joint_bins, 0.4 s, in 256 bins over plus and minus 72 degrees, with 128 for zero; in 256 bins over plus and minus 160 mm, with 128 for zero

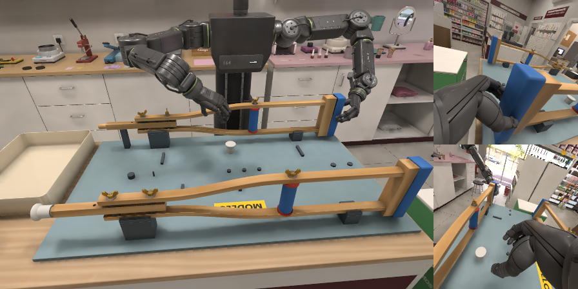R joints 89 46 -89 83 128 -73 -37, 507 -139 203, -36 10 -93, 26 97 0, 50, tips 13 8 104, 18 71 105, 3 71 105, -10 71 102, -22 69 93. L joints 31 100 -72 110 10 30 126, 388 344 116, 2 -85 -53, -100 -4 4, 39, tips 10 -11 104, 19 -63 105, 3 -63 105, -8 -36 47, -18 -35 43. Torso joints 789. Base. Camera 1205 -183 551, -83 6 -55, 8 100 -1

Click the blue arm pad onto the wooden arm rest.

128 128 128 128 128 128 128 159 128 128 128 128 128 128 128 128 128 128 128 128 128 128 128 128 128 128 126 128 130 128 78 128 124 125 127 131 126 128 130 126 128 128 128 128 128 128 128 128 128 128
